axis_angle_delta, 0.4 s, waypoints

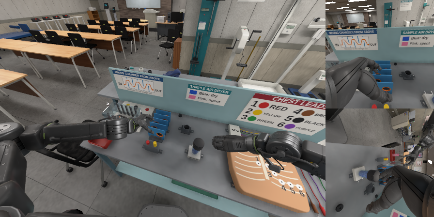R 394 -259 220, 58 -8 -81, -9 98 -17, 72, tips 12 -3 104, 18 82 105, 4 82 105, -11 82 102, -23 82 89. L 462 85 236, 11 -60 -80, -98 -17 0, 64, tips 12 -1 105, 20 -78 106, 5 -78 105, -9 -34 55, -18 -32 50. Base. Camera 134 5 691, 71 5 -71, 7 -100 0

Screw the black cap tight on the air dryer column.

done
